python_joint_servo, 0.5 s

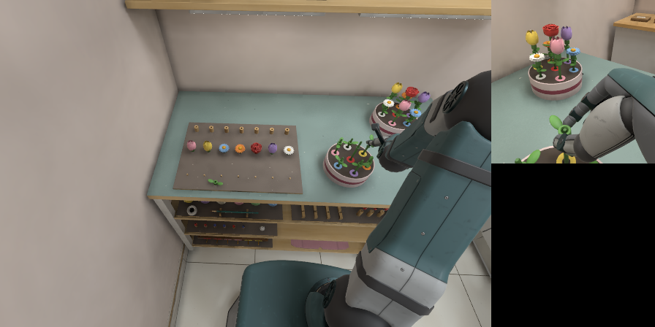R joints 22 34 122 -29 56, 615 -190 140, 60 29 -74, 44 -90 0, 5, tips 16 30 124, 16 57 125, 7 43 72. Torso joints 629. Camera 11 183 790, 56 8 -82, 14 -99 0
arm.servo_j([0.391, 0.594, 2.124, -0.512, 0.983])
arm.gripper.move(0.005)
arm.move_thumb(0.016, 0.030, 0.124)
arm.move_index(0.016, 0.057, 0.125)
arm.move_middle(0.007, 0.043, 0.072)
torso.move(0.629)

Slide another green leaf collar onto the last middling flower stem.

arm.servo_j([0.390, 0.641, 2.114, -0.549, 0.984])
arm.gripper.move(0.002)
arm.move_thumb(0.015, 0.032, 0.124)
arm.move_index(0.016, 0.056, 0.126)
